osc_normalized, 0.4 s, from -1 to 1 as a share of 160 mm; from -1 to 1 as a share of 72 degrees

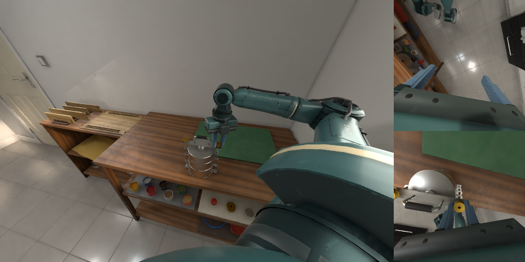R 369 -379 188, -1 0 -100, -43 -90 0, 24. L 388 309 334, 0 0 -100, 0 100 0, 110. Base. Head -38 36. Camera 98 -54 551, 64 -50 -59, -61 -79 0

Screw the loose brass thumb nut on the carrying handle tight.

[0.001, 0.002, -0.001, -0.011, 0.003, -0.650, 1.00, 0.000, 0.000, 0.000, 0.000, 0.000, 0.000, -1.00, 0.000, 0.000, 0.000, 0.000, 0.000]
